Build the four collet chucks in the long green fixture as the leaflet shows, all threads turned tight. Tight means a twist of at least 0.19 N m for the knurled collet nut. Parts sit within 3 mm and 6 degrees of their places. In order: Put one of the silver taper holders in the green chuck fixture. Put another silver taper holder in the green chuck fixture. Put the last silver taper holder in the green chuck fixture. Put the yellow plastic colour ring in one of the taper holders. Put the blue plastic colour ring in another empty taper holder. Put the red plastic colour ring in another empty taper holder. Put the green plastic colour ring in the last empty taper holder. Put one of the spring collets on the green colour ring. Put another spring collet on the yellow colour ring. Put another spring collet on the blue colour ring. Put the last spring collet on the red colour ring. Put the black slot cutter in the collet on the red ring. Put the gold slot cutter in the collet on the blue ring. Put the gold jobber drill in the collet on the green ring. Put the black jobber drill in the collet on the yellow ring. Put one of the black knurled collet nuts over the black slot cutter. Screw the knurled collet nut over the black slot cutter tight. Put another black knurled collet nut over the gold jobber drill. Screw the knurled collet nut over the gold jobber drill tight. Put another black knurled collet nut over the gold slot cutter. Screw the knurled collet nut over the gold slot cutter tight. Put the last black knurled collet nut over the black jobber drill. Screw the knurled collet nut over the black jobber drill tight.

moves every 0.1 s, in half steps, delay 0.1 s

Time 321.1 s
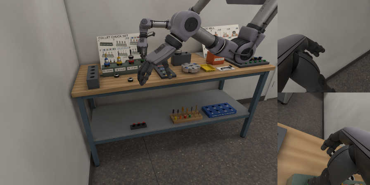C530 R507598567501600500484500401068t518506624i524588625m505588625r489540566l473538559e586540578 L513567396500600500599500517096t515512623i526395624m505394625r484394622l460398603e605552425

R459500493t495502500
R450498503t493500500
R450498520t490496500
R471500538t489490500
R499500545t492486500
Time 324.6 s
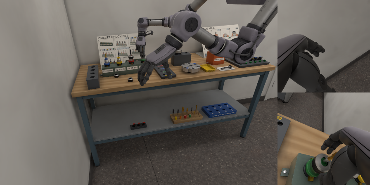C530 R504597580500600500484500401052t504521622i524588625m505588625r489540566l473538559e579534581 L514567396500600500599500517096t515512623i526395624m505394625r484394622l460398603e605552425

Rt509487502
hold
R498500501
Rt501499500
R501500502
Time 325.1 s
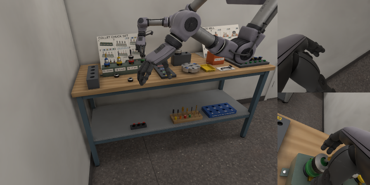C530 R504597581500600500484500401067t514506625i524588625m505588625r489540566l473538559e579534581 L513567396500600500599500517096t515512623i526395624m505394625r484394622l460398603e605552425

hold
hold
hold
R498502477
R500502453
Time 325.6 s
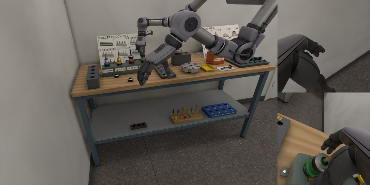C530 R504597580501600500484500401068t515506625i524588625m505588625r489540566l473538559e579534581 L513567396500600500599500517096t515512623i526395624m505394625r484394622l460398603e605552425

R512502451
R523502462
R516502462
R500500460t501508500
R475500466t500509500
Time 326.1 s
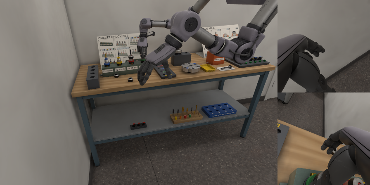C530 R507598570501600501484501401074t516499624i524588625m505588625r489540566l473538559e585539579 L514567396500600500599500517096t515512623i526395624m505394625r484394622l460398603e605552425

R455500480t498510500
R447496500t494509500
R447496519t490507501
R464496536t485498501
R495498544501496502500t487490500
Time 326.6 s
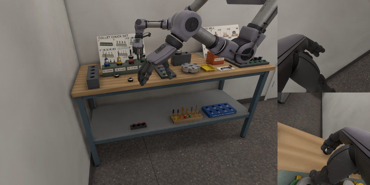C530 R497598567501600500483500401055t520519624i524588625m505588625r489540566l473538559e575536572 L513567396500600500599500517096t515512623i526395624m505394625r484394622l460398603e606552425

R528502537t490487500
R547502524t496484500
R551504505t500485500
R550504484t507491500
R530504466t510500501
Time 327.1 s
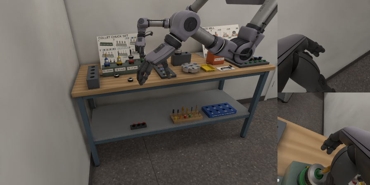C530 R506597573500600501485501401077t503497622i524588625m505588625r489540566l473538559e583538579 L513567397500600500599500517096t515512623i526395624m505394625r484394622l460398603e605552425

R504502458t511505501
R476500462t510508501
R456500473t505511501
R447500495t498511500
R448498516t492510501
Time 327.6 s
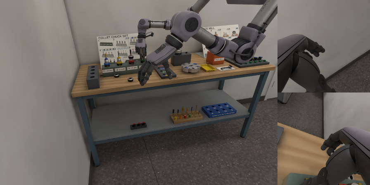C530 R502598567502600501483501402074t534500623i524588625m505588625r489540566l473538559e579538574 L514568396500600500599500517096t515512623i526395624m505394625r484394622l460398603e606552425

R461496529t484510501
R477494536t476508502
R499494532t470504502
R515496524t467499502
R524496508t467493501
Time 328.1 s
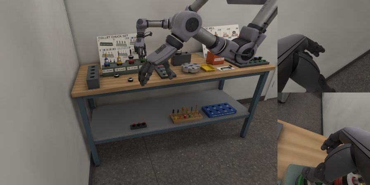C530 R502598572502600500482501402057t536516623i524588625m505588625r489540566l473538559e577536576 L514567396500600500599500517096t515512623i526395624m505394625r484394622l460398603e606552425

R526496489t473492500
R514498467t482497498
R495498462
R471496468t493506500
R450496478t493508500
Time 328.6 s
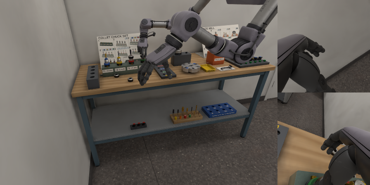C530 R507598568501600501483501401076t512498624i524588625m505588625r489540566l473538559e586540579 L514568397500600500599500517096t515512623i526395624m505394625r484394622l460398603e605552425

R439496494t490512500
R439494509t484516500
R453492523t479517500
R469488532t475518500
R496488542t478521500
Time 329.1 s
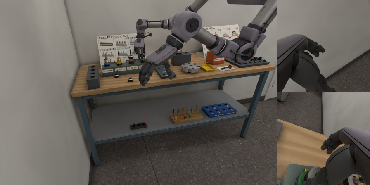C530 R499598574501600501482501402074t513499624i524588625m505588625r489540566l473538559e575535575 L514568397500600500599500517096t515512623i526395624m505394625r484394622l460398603e606553425

R533494545t491519499
R538500542t498508499
Rt501503500
R497498499t508492501
Rt510489501
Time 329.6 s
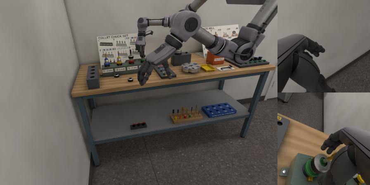C530 R504597580500600500484500401057t505517623i524588625m505588625r489540566l473538559e579534581 L513567396500600500599500517096t515512623i526395624m505394625r484394622l460398603e605552425

Rt508490501
hold
Rt501504500i500498500m500498500
Rt500509500i500495500m500495500
Rt500512500i499492500m500492500
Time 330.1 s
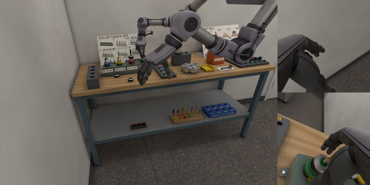C530 R504597580500600500485500401064t515508624i524587625m505587625r489540566l473538559e579534581 L513567396500600500599500517096t515512623i526395624m505394625r484394622l460398603e605552425

Rt500511500i499490500m500490500
Rt500510500i499489500m500489500
Rt500509500i499489500m500489500
R501500502500502500500t500509500i499489500m500489500
Rt501501499i500499499m500499499
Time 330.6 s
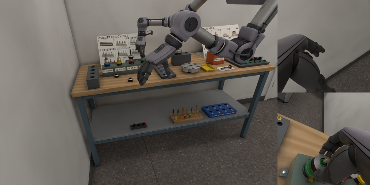C530 R504597580500600500484500401037t515521625i523573626m505573626r489540566l473538559e579534581 L513567396500600500599500517096t515512623i526395624m505394625r484394622l460398603e605552425

Rt501509498i500497499m500497498r500500498l500500498
Rt502517496i500493498m500493497r500500497
R500500500500504500500t502518495i499491498m500491497l500500497
R500500500500528500500t502519495i499488498m500488497r500500497
R500500500500554500500r500500497l500500498
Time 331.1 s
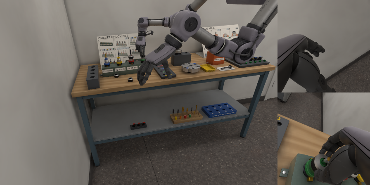C530 R504597580500600500475500403035t515523624i523573625m505573625r489540563l473538556e582535583 L513567396500600500599500517096t515512623i526395624m505394625r484394622l460398603e605552425

R500500500500564500500l500500498
R500500500501568502500m500489497r500500497l500500498
R500500500501568502500
R501500502499566503500r500501497l500501498
R501500502498568501500
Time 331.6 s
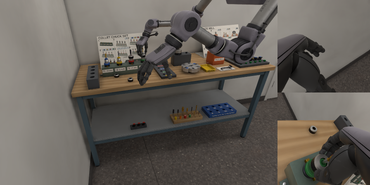C530 R504597580501600500427501431035t515523624i523573625m505573625r489540559l473538554e597538589 L513567396500600500599500517096t515512623i526395624m505394625r484394622l460398603e605552425

R500500500500568500500
R500500500502566499500r500501498l500501498
R502500499503566501500
R500500500501568502500
R500500500500568500500
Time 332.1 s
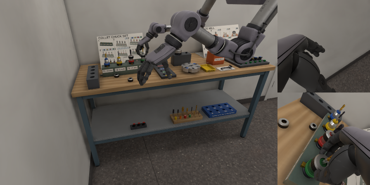C530 R504597580500600500401500488035t515523624i523573625m505573625r488542556l472539551e609545585 L513567396500600500599500517096t515512623i526395624m505394625r484394622l460398603e605552425

R500500500502568499500
R500500500502566499500
R500500500501568497500
R500500500501570497500
R500500500502568499500
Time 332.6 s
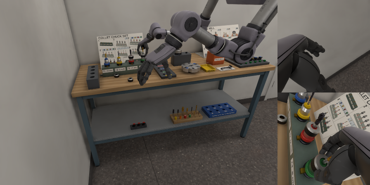C530 R504597580500600499413500550035t515523624i523573625m505573625r488542556l472539551e608553569 L513567396500600500599500517096t515512623i526395624m505394625r484394622l460398603e605552425

R503500501502568499500
R503500501501566497500
R500500500501568497500
R500500500501568497500
R503500501499568498500
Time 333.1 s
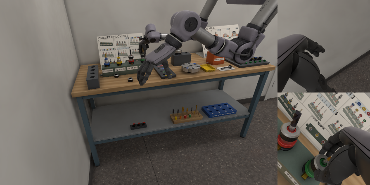C530 R504597580500600500467500594035t515523624i523573626m505573625r488542556l472539551e594554552 L513567396500600500599500517096t515512623i526395624m505394625r484394622l460398603e605552425

R503500501500566500500
R501500502502566499500
R500500500501566497500
R501500502499568498500
R503500501499568498500
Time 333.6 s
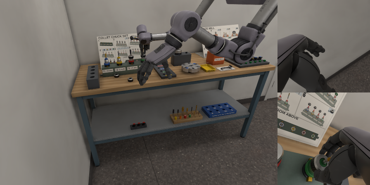C530 R503597580499600500530500595035t515523624i523572625m505572625r488542556l472539551e578547546 L513567396500600500599500517096t515512623i526395624m505394625r484394622l460398603e605552425

R503498501499568498500
R503500501500566500500
R503500501502566499500
R503500501499566498500
R501498502499562498500
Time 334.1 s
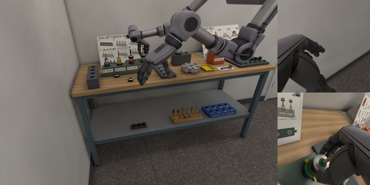C530 R504597580500600500577500564035t511522624i523571625m505571625r488542556l472540551e564537545 L513567396500600500599500517096t515512623i526395624m505394625r484394622l460398603e605552425

R501498504500540500500t508520496i499491498m500493498r500501500l500501500
Rt510521495m500494498
hold
hold
R501500502t511520496
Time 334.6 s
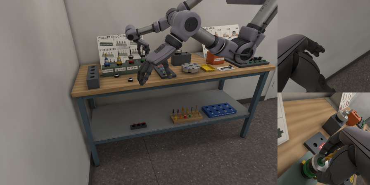C530 R504597580500600500590500544033t510522624i523572625m505569624r488543556l472540551e555527546 L513567396500600500599500517096t515512623i526395624m505394625r484394622l460398603e605552425

hold
Rt511521495i499490498
hold
hold
R501500502500500500500
Rt509520495i499488497m500497499
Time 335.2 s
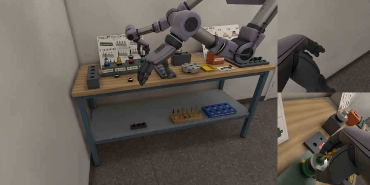C530 R504597579500600500590500544032t513523624i523573626m505568624r488543556l472540551e556528545 L513567396500600500599500517096t515512623i526395624m505394625r484394622l460398603e605552425

hold
hold
R498500507t506516496i499490498m500499500
R499500509t502506499i500496499
Rt500499500i500501500m500501500
hold
